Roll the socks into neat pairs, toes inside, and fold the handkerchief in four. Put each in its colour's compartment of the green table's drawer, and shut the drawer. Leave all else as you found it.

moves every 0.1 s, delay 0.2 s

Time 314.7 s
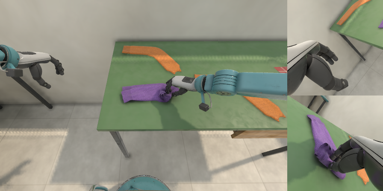C554 R535615338483597515425477562007t515544625i522566626m504565626e618545281 L416587334500600500476500403056t515489624i521418625m504418625e369547251 E500554

R528500490498498498500t502520492i499482495m500490497
R522496492497496496500t503525488i499478493m500488496e503470497
R510489496495493493500e491464510
R497483500494490491500e483463518
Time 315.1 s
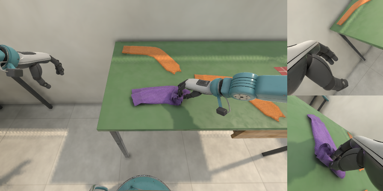C554 R548615333483598514424478562001t515547624i521564625m504563625e624538275 L416587334500600500476500403056t515489624i521418625m504418625e369547251 E500554

R483479504493487489500e480477522
R473480504492485487500e477491525
R467482505492484487500e473499528
R465486505494485487500e466498531
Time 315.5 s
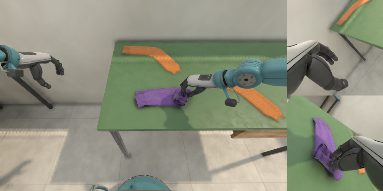C554 R548609333494600505415492552000t516547624i523561626m504560624e619525280 L416588334500600500476500403056t515489624i521418625m504418625e369547251 E500554

R463493505495485487500e459495532
R462498506496485486500
R462503505496485486500
R464508504497485485500
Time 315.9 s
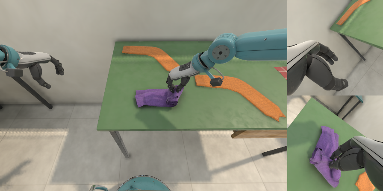C554 R534603334514599496406514531000t516547624i523561626m504559624e604524293 L416587334500600500476500403056t515489624i521418625m504418625e369547251 E500554

R467513504498484485500
R470517503499484485500
R475518502500486487500
R482515501500488489500e464515506
